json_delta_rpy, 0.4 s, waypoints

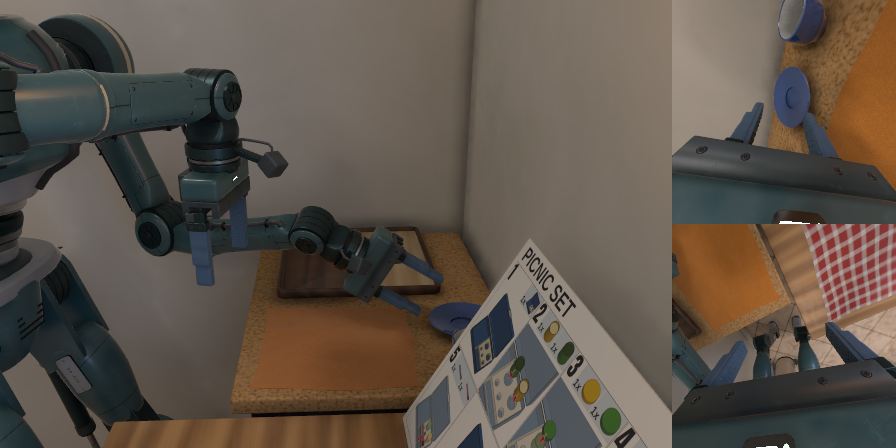R 409 -81 210, 0 0 -100, 0 -100 0, 110. L 655 142 66, 85 13 -51, -51 -8 -86, 56. Camera 719 -799 549, -20 91 -36, 98 21 -2

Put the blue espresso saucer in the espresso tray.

{"right": {"position": {"x": 0.2, "y": 0.1, "z": 0.0}}, "left": {"position": {"x": 23.5, "y": 5.9, "z": -28.8}, "rotation": {"roll": 0.0, "pitch": 0.0, "yaw": -0.5}}}
